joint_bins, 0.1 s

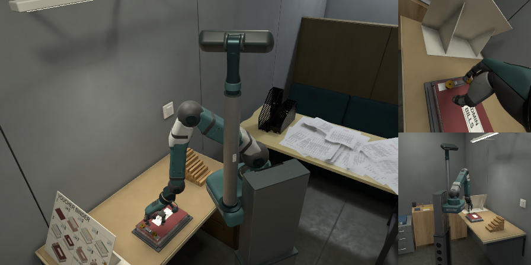R joints -76 43 130 -30 5, 156 445 109, -5 2 -100, 32 95 0, 30, tips 15 16 124, 15 78 125, 6 43 73. Torso joints 879. Base. Camera -771 536 1188, 79 -28 -54, -36 -93 -4

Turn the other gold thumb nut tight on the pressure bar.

136 120 134 131 125 124 128 128 128 128 128 128 128 128 128 128 128 128 128
